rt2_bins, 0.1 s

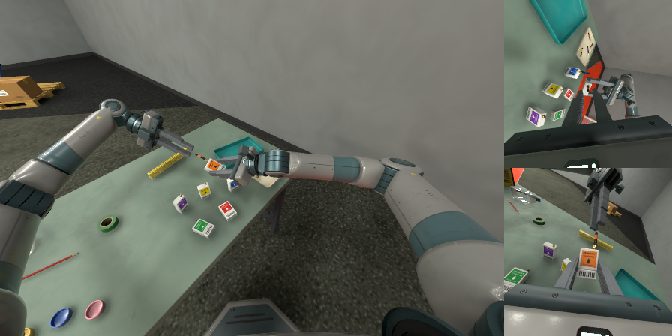R 596 98 156, 44 78 -45, 90 -38 22, 44. L 636 194 211, -23 -84 -49, 13 -53 84, 22. Camera 137 -5 611, 70 -5 -71, -7 -100 0

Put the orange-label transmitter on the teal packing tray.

0 137 125 125 127 140 116 187 130 136 134 128 128 128 211
